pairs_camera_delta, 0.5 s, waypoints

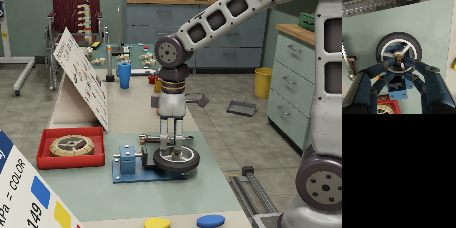R -2 78 988, -4 92 39, 2 39 -92, 21, tips 18 -18 146, 18 19 146, -18 18 147, -18 -18 147. Camera 551, 4 -92 -39

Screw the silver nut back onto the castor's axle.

position x=+2 y=+3 z=-6 rotation rx=+0.9 ry=-17.7 rz=-7.6 grip=-16 thumb thumb_x=+0 thumb_y=+9 thumb_z=-2 index index_x=+0 index_y=-12 index_z=-3 middle middle_x=+0 middle_y=-14 middle_z=-3 ring ring_x=+0 ring_y=+13 ring_z=-3
